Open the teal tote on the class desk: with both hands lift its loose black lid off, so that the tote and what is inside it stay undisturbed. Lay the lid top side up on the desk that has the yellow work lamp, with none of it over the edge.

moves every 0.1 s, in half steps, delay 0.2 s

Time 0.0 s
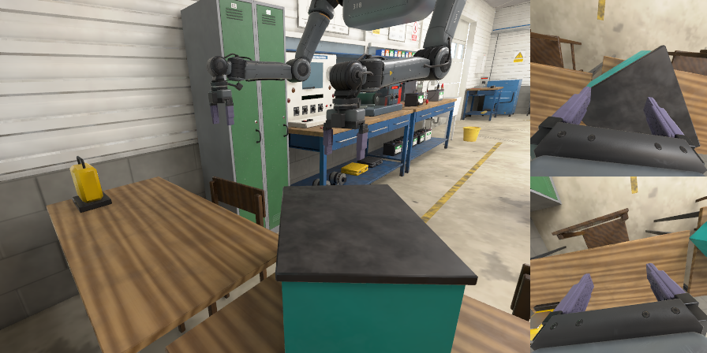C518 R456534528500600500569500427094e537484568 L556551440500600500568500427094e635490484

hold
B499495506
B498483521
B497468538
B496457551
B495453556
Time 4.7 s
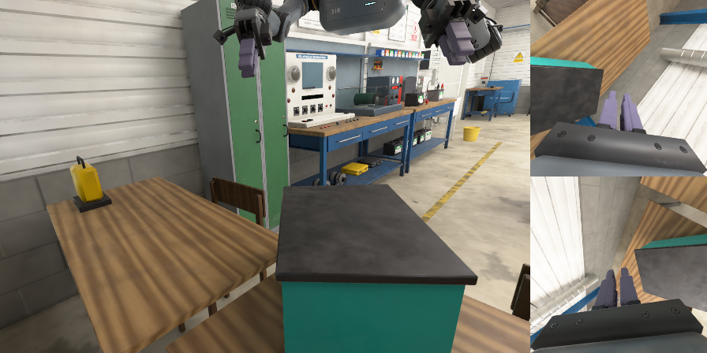C518 R494491397492571431511570571012e515440521 L596491387494572430496430428012e667476477

L499502503500502500500
hold
hold
hold
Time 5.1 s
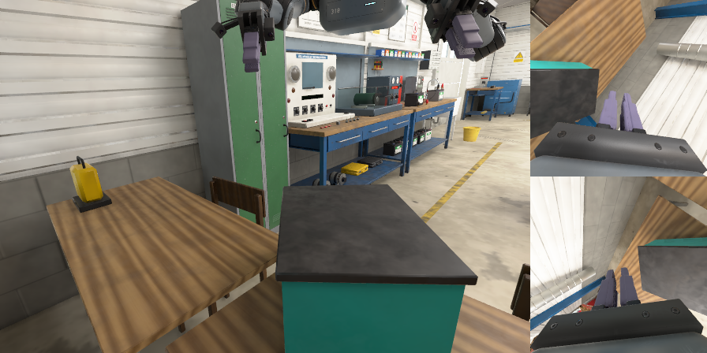C518 R495490395493571430506571571012e516438520 L596490386493571429493429430012e668476477

R500504500e502506499 L500504500
R500512500e502514499 L500512500e498512501
R500520500e500520500 L500520500e498520501
R500526500e500526500 L500528500e498528501
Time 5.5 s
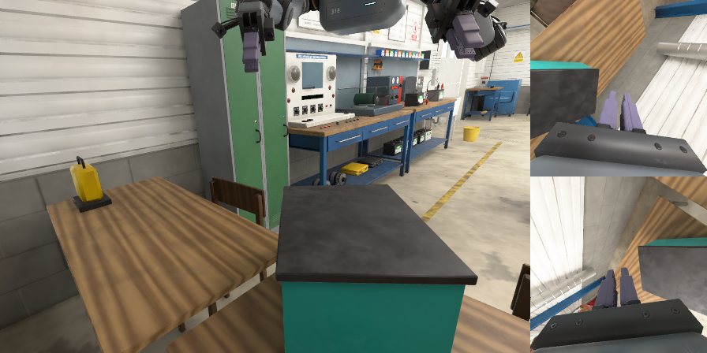C518 R495491395493571430507571571012e516440520 L596491386493571429493429430012e668477477

R500532500e500534500 L500534500e498534501
R500540500e500538500 L501540502e502538499
R500548500e502540499 L500546500e504538498
R500550500e504538498 L500550500e506538498
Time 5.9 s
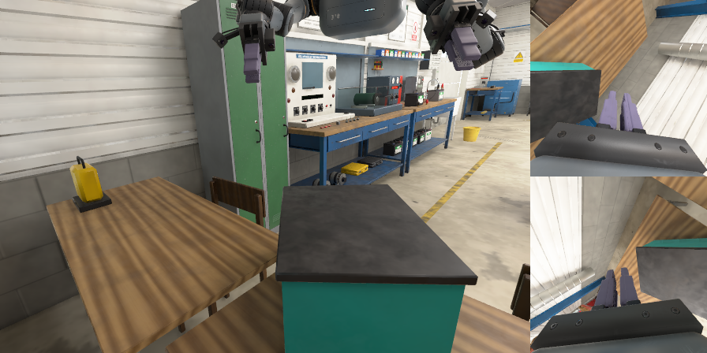C518 R495497395493571430507571571012e516447520 L596498386493571430493429430012e668484477

R500548500e502538499 L500546500e504538498
R500540500e500540500 L502540499e500540500
R499538498e500540500 L500538500e498540501
R500540500e500540500 L500540500e498542501
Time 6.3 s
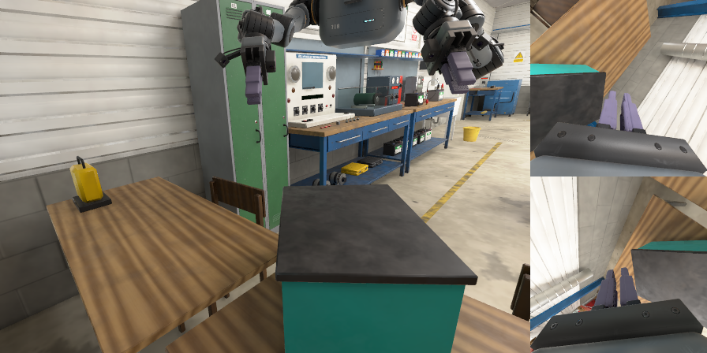C518 R495508395493571430507571571012e517456520 L596508386494571429493429430012e669493476

R500540500e500542500 L500540500e498540501
R498538501e500542500 L500538500e497540499
R500540500e500540500 L500540500e499540498
R500542500e500540500 L500542500e500540500
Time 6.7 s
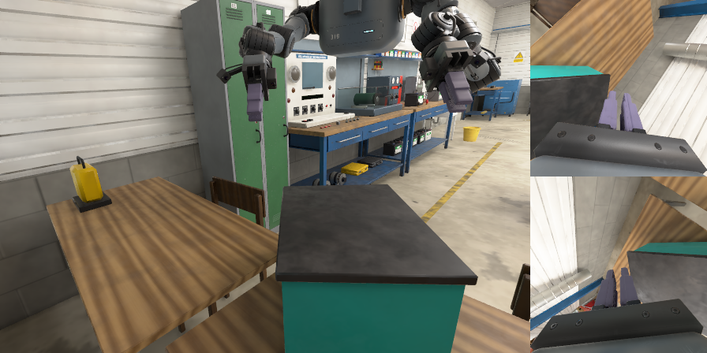C518 R495517395493571430507571571012e517465520 L596517386493571430493429430012e669502476

R500540500e500540500 L500540500e498540501
R500538500e500540500 L500538500e498540501
R500540500e500540500 L500540500e500540500
R500540500e500540500 L500540500e500540500
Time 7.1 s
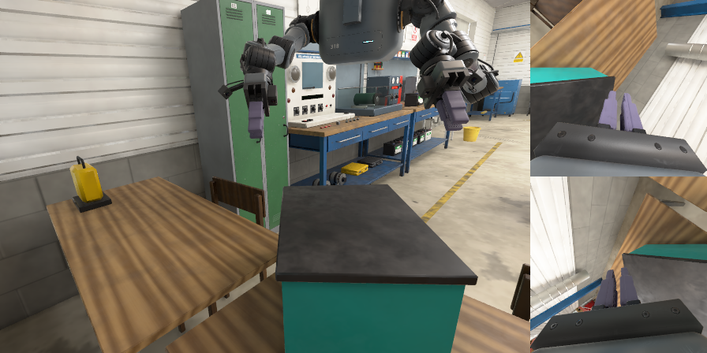C518 R495526395493571430507571571012e517474520 L596526386493571430493429430012e669511476

R500538500e500540500 L500538500e497540499
R500540500e500540500 L500540500e497540499
R500542500e500540500 L500542500e500540500
R500540500e500540500 L500540500e500540500
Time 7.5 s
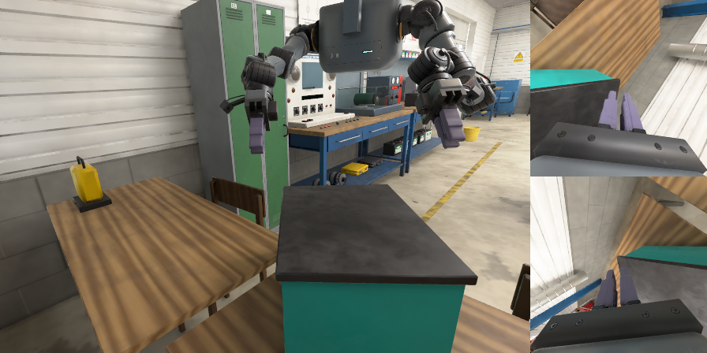C518 R495535395493571430507571571012e517483520 L596535386493571429493429430012e669520476

R500540500e500540500 L500540500e498540501
R500540500e500540500 L500540500e500540500
R500540500e500540500 L500540500e500540500
R500538500e500542500 L500538500e497540499
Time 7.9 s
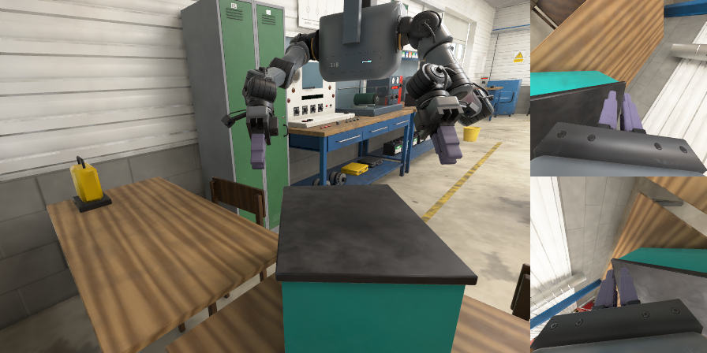C518 R495544395493571430507571571012e517492520 L596544386493571429493429430012e669529476

R500540500e500542500 L500540500e498540501
R500540500e500540500 L500540500e500540500
R500542500e500540500 L500542500e500540500
R500540500e500540500 L500540500e498540501
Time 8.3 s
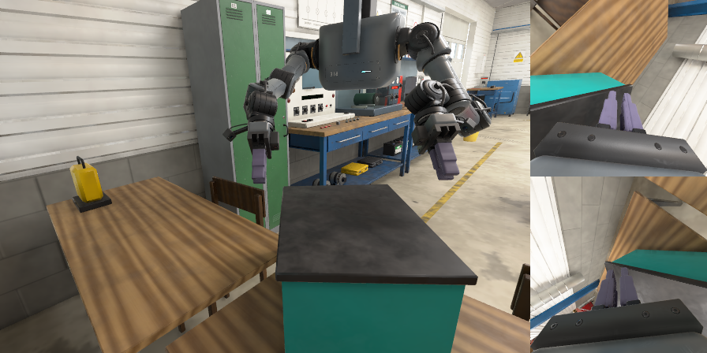C518 R495553395493571430507571571012e517501520 L596553386493571429493429430012e669538476

R500538500e500540500 L500538500e498540501
R500536500e498540501 L500536500e497540499
R500532500e496542502 L500532500e494542500
R500524500e496538502 L500524500e492538501
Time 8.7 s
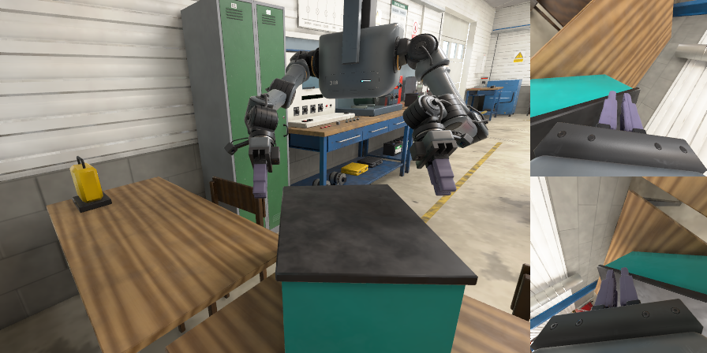C518 R495562395493571430507571571012e517510520 L596562386493571430493429430012e668547476

R500518500e498524501 L500516500e496524500
Re500510500 L500508500e498510501
Le500502500
R500502500
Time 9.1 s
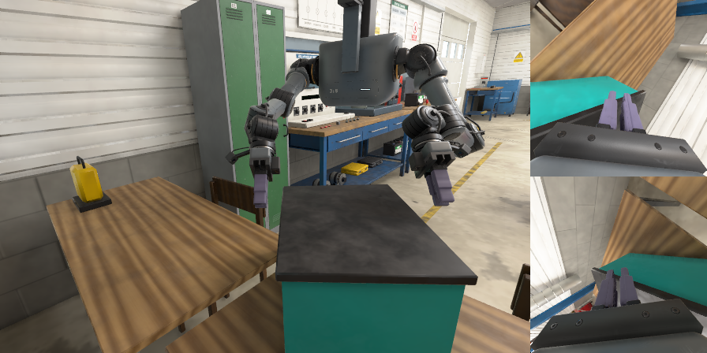C518 R495567395493571430507571571012e516516520 L596567386493571429493429430012e667553477

L500502500
hold
hold
R510528503 L491528504
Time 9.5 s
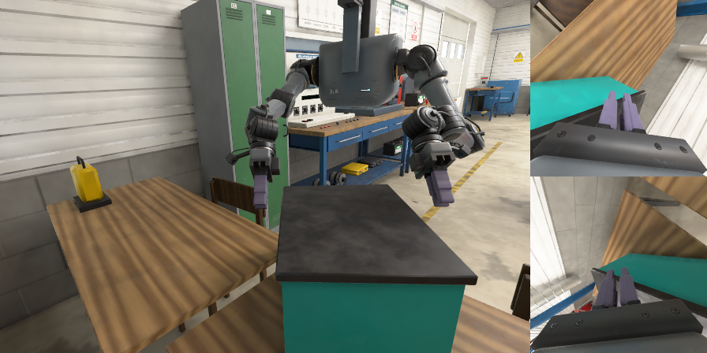C518 R495567395493571430507571571012e516516520 L596567386493571429493429430012e667553477

R519554503 L481554508
R525552503 L480552508
R528532499 L476534504
R524518496 L472516501
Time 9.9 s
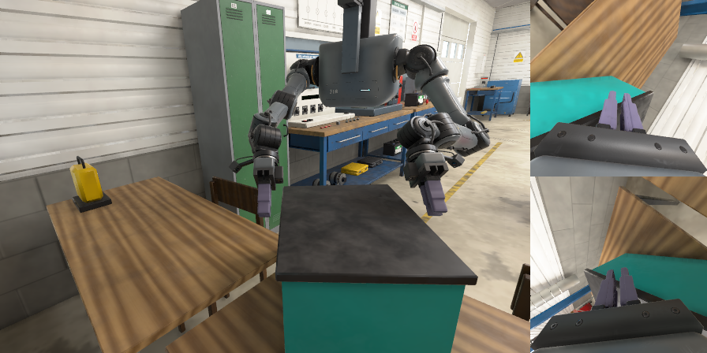C518 R498575396493571430507570571012e519518520 L593576387494571429493429430012e670550474

R523508497 L475506502
R523502499 L478504505
R523502499 L478500505
R524496496 L478496505
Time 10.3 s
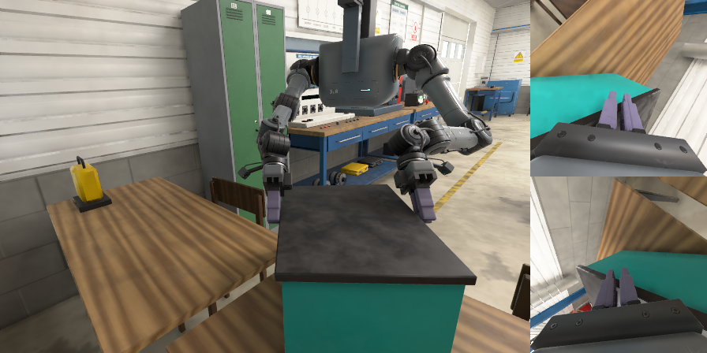C518 R502578395492571430507571571012e521521521 L589578387494571429493429430012e668549472

R526488496 L478488505
R526468496 L478468505
R524448495 L476446505
R525434492 L476434504
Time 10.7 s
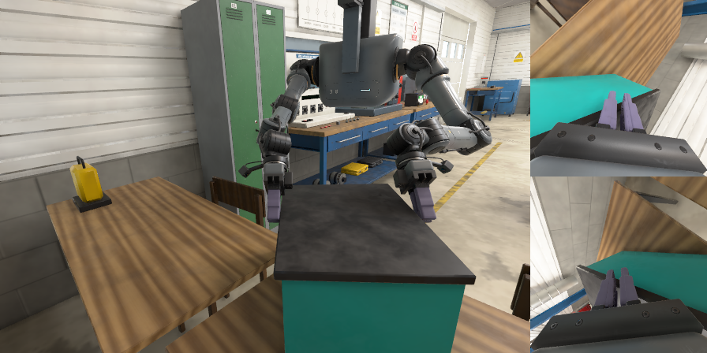C518 R502576396492571430507570571012e520522521 L589576387495571430492429430012e668549471

R527434491 L480434504
R529456492 L483456505
R527480493 L481484506500500504500
hold
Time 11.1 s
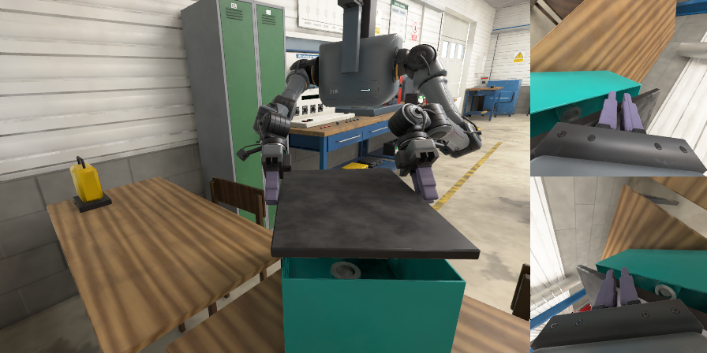C518 R502564396491571430506570571012e517522522 L589564387495571430492429430012e661552473

R527494493
L482494503
hold
B500500498
B500498496
B500496494
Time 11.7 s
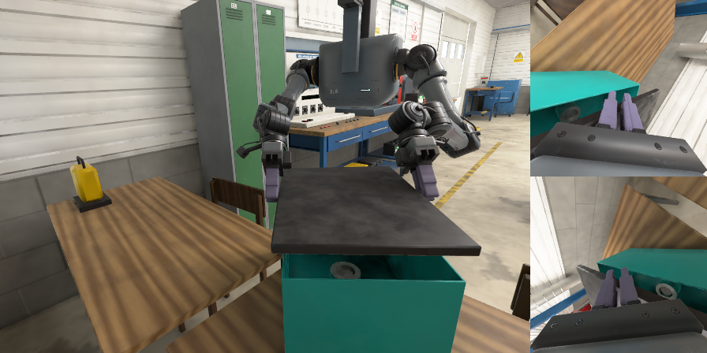C518 R502564396491571430506570571012e517522522 L589564387495571430492430430012e661552473

B500495491
B499494489
B499492487
B499491486
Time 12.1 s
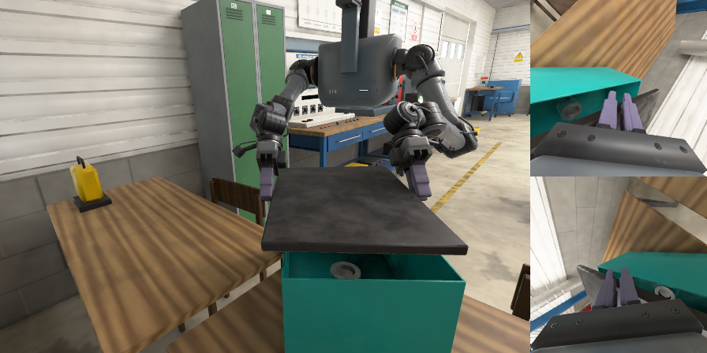C518 R496564399490571431508570571012e514522526 L583564388494571430491430430012e657552473

B499491485
B499491484
B499491484
B499491484
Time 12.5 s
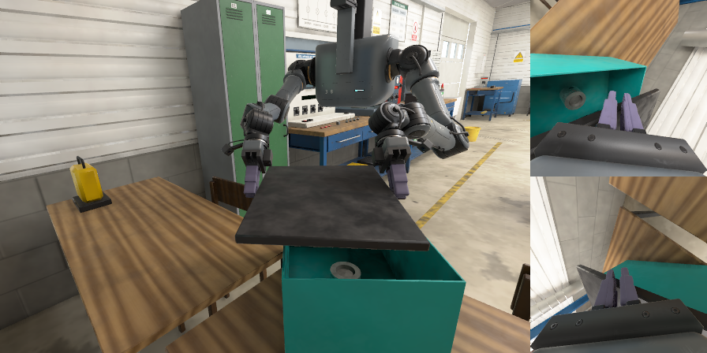C518 R486564407487571431511570570012e509522533 L572564392491571430487430430012e649552473

B499491484
B499491486
B499492488
B499494489
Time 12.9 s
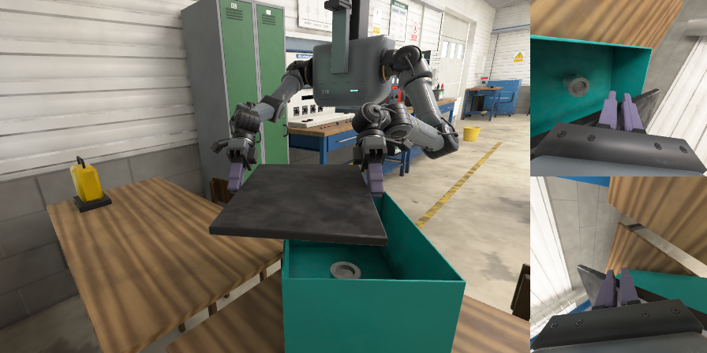C518 R475564416483571432515570570012e504522540 L560564397487571431484430431012e641552474

B499495491
L482494506 B500496493
hold
B500499498
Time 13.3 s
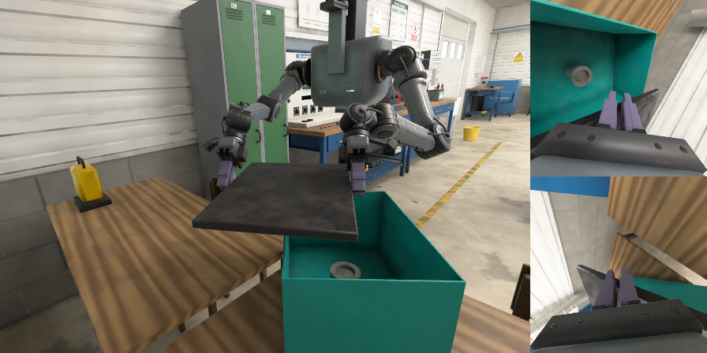C518 R468564422481571432517570569012e502522545 L553564400485571431482430431012e637552474

B500499498
B500498496
B499496493
B499494490
